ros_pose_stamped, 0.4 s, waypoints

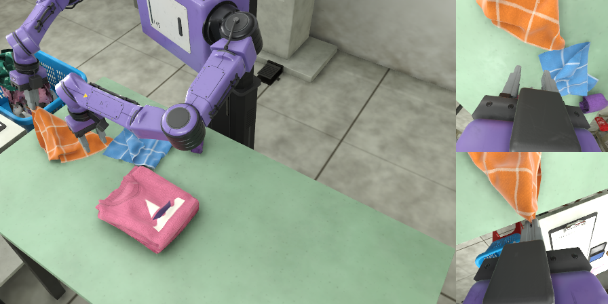R 522 -240 907, 25 7 -97, 95 16 26, 2. L 455 16 886, -1 0 -100, -100 3 1, 45. Base. Camera 720 919 1835, -43 -48 -76, -74 67 0
right_pose: {position: {x: 0.5216, y: -0.2399, z: 0.9067}, orientation: {x: 0.640, y: 0.757, z: 0.109, w: 0.073}}
right_gripper: {position: 0.0022}
left_pose: {position: {x: 0.4554, y: 0.0163, z: 0.8860}, orientation: {x: 0.695, y: -0.719, z: -0.004, w: 0.004}}
left_gripper: {position: 0.0446}
base: {forward: 0.0000, left: 0.0000, turn_left: 0.000}

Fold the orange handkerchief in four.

right_pose: {position: {x: 0.5087, y: -0.2545, z: 0.9063}, orientation: {x: 0.654, y: 0.745, z: 0.107, w: 0.072}}
right_gripper: {position: 0.0000}
left_pose: {position: {x: 0.5000, y: -0.0221, z: 0.8784}, orientation: {x: 0.650, y: -0.760, z: 0.000, w: 0.001}}
